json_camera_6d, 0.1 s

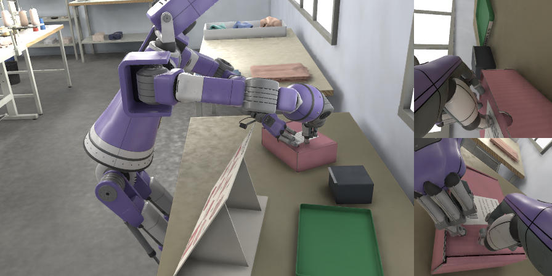R 364 23 1527, 6 88 46, 9 -47 88, 0, tips 19 57 114, 21 42 64, 6 40 64, -10 38 59. L 318 15 1548, 81 51 29, -13 -32 94, 23, tips 9 -20 124, 15 -73 126, 6 -44 74, -10 -40 66. Base. Camera 1579, -5 -90 -43
{"right": {"position": [0.364, 0.023, 1.527], "rotation": [-0.995, 0.012, 0.103, 0.085, -0.466, 0.881], "gripper": 0.000, "thumb": [0.019, 0.057, 0.114], "index": [0.021, 0.042, 0.064], "middle": [0.006, 0.040, 0.064], "ring": [-0.010, 0.038, 0.059]}, "left": {"position": [0.318, 0.015, 1.548], "rotation": [-0.569, 0.799, 0.194, -0.130, -0.321, 0.938], "gripper": 0.023, "thumb": [0.009, -0.020, 0.124], "index": [0.015, -0.073, 0.126], "middle": [0.006, -0.044, 0.074], "ring": [-0.010, -0.040, 0.066]}, "base": [0.000, 0.000, 0.000]}

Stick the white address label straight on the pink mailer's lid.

{"right": {"position": [0.364, 0.024, 1.530], "rotation": [-0.995, 0.012, 0.103, 0.085, -0.466, 0.881], "gripper": 0.000, "thumb": [0.020, 0.060, 0.113], "index": [0.021, 0.042, 0.064], "middle": [0.006, 0.039, 0.065], "ring": [-0.010, 0.038, 0.059]}, "left": {"position": [0.319, 0.021, 1.552], "rotation": [-0.578, 0.795, 0.187, -0.130, -0.315, 0.940], "gripper": 0.024, "thumb": [0.024, -0.020, 0.125], "index": [0.015, -0.073, 0.126], "middle": [0.006, -0.044, 0.074], "ring": [-0.010, -0.040, 0.066]}, "base": [0.000, 0.000, 0.000]}
